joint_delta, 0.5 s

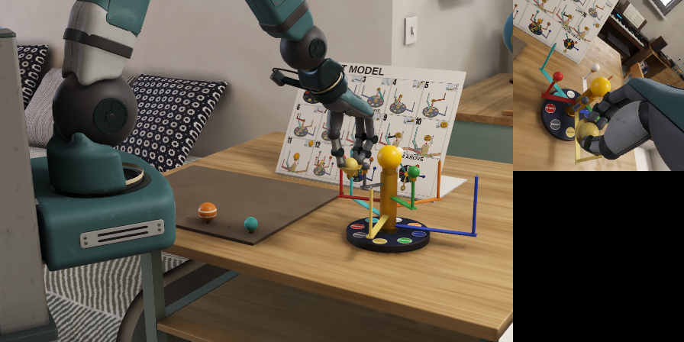R joints -9 15 130 -1 1, 523 86 1004, -1 1 -100, 99 14 0, 21, tips 15 27 124, 24 65 126, 7 62 125. Torso joints 677. Base. Camera -169 -1032 1372, 40 87 -29, 91 -42 -3

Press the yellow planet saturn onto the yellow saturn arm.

R565492488520494485t501509498i499494499m500498499 B500500500
